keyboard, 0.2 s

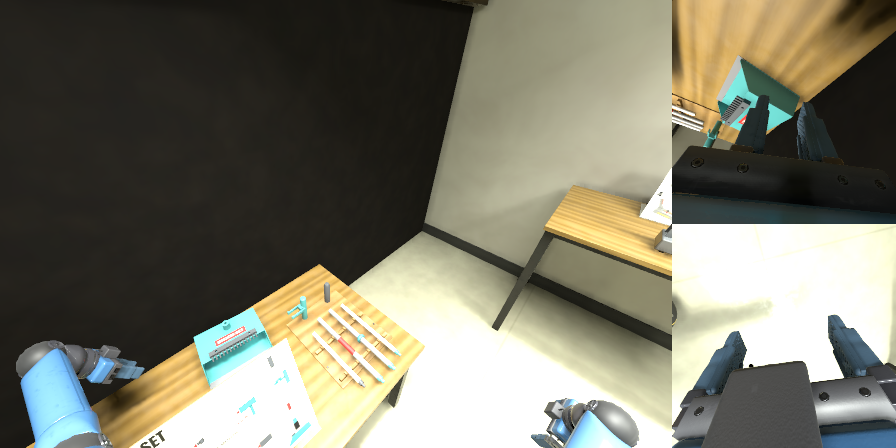R 569 841 274, 7 95 30, 74 -25 62, 94. L -593 781 387, 31 89 34, -87 12 47, 34. Base. Head 0 34. Camera 966, 0 57 82, 100 0 0

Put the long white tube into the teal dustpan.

B 22 -15 7.2
